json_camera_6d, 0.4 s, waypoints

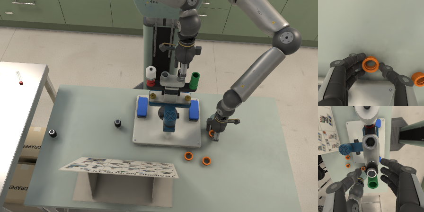R 92 -141 1076, -3 55 83, 4 -83 55, 45, tips 0 -32 145, 23 31 147, 0 31 147, -23 31 147. L 265 133 1310, -6 54 84, -4 84 -54, 36, tips 0 26 145, 23 -21 146, 0 -27 147, -23 -21 146. Base. Camera 1182, 5 -54 -84
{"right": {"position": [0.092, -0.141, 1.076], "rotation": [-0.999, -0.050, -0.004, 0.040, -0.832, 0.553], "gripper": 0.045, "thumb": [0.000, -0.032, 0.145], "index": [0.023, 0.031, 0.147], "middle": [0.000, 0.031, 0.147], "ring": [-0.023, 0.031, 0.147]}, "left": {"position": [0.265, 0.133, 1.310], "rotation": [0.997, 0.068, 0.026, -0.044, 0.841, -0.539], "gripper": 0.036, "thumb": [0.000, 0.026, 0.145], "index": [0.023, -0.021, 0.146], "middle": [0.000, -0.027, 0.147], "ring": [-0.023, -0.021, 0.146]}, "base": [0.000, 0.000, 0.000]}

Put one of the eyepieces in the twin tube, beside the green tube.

{"right": {"position": [0.057, -0.165, 1.023], "rotation": [-0.998, 0.025, -0.054, -0.050, -0.834, 0.549], "gripper": 0.050, "thumb": [0.000, -0.035, 0.145], "index": [0.023, 0.032, 0.147], "middle": [0.000, 0.033, 0.147], "ring": [-0.023, 0.032, 0.147]}, "left": {"position": [0.265, 0.133, 1.310], "rotation": [0.997, 0.068, 0.025, -0.044, 0.841, -0.540], "gripper": 0.022, "thumb": [0.000, 0.021, 0.143], "index": [0.023, -0.021, 0.146], "middle": [0.000, -0.021, 0.146], "ring": [-0.023, -0.022, 0.146]}, "base": [0.000, 0.000, 0.000]}
